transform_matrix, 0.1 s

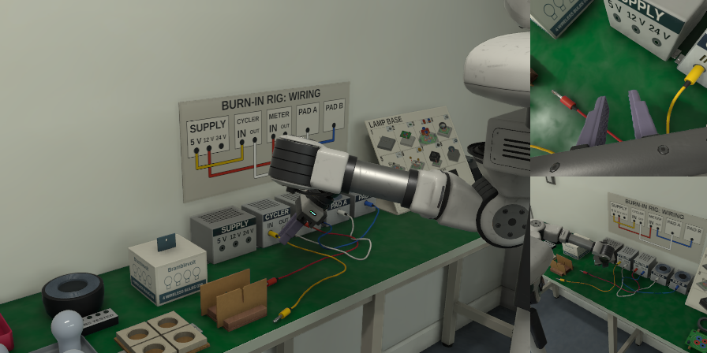R 771 -16 82, 44 43 -78, 71 -71 1, 26. Base. Camera -127 924 637, 68 -67 -29, -70 -72 0
matrix: 0.551 0.707 0.444 0.771 0.559 -0.707 0.434 -0.016 0.620 0.009 -0.784 0.082; gripper: 0.026
base: 0.000 0.000 0.000

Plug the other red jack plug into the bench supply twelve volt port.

matrix: 0.450 0.819 0.357 0.759 0.646 -0.574 0.503 -0.003 0.617 0.004 -0.787 0.076
